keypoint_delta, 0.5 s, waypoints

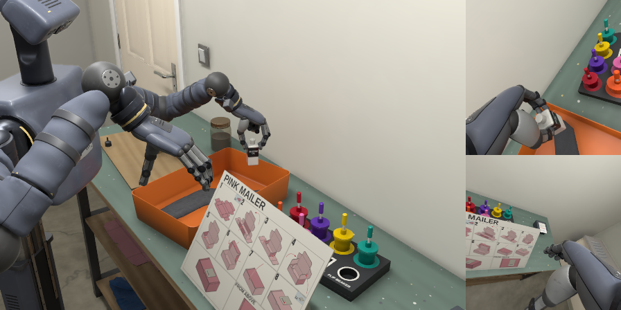R -116 462 834, 0 100 0, 100 0 -1, 96, tips 15 -12 123, 21 106 124, 4 106 125, -13 107 122, -28 104 102. L 49 665 1413, -1 100 1, -99 -1 -14, 29, tips 15 -25 124, 24 -69 125, 6 -69 125, -10 -43 56, -22 -42 50. Base. Camera 1783, -1 44 90, 100 2 0

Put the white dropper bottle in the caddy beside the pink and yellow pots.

R500500500500500500500500500 L601499325519501518485500478t501487497i499506499m499506498r500501500l500500500 B500500500
